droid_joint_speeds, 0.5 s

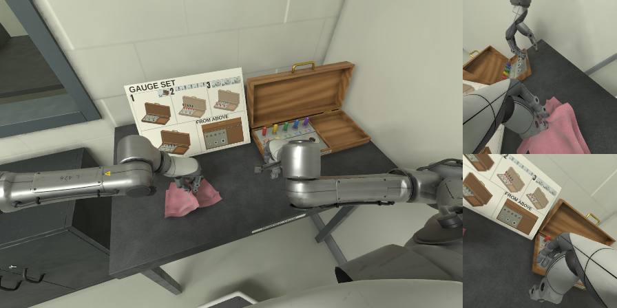R joints 21 61 -56 143 7 -94 89, 471 -268 123, 7 -2 -100, 96 -26 7, 45, tips 13 20 134, 25 81 136, 7 81 135, -11 83 131. L joints 63 43 -87 117 60 -39 9, 504 -16 72, -1 0 -100, -10 99 0, 0, tips 17 -40 134, 27 -52 135, 6 -52 136, -11 -52 131. Torso joints 837. Base. Head -18 50. Camera 128 -25 671, 61 -20 -77, -31 -95 0

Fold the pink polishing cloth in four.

[0.00, 0.00, 0.00, 0.00, 0.00, 0.00, 0.00, 0.56, 0.000, 0.000, 0.000, 0.000, 0.000, 0.000, 0.000, 0.000, 0.000, 0.000, 0.000, 0.000, -0.03, -0.07, 0.17, 0.25, -0.38, -0.58, 0.90, 1.00, 0.000, 0.000, 0.000, 0.000, 0.000, 0.000, 0.000, 0.000, 0.000, 0.000, 0.000, 0.000, 0.000, 0.000, 0.000, 0.000, 0.00, 0.00]
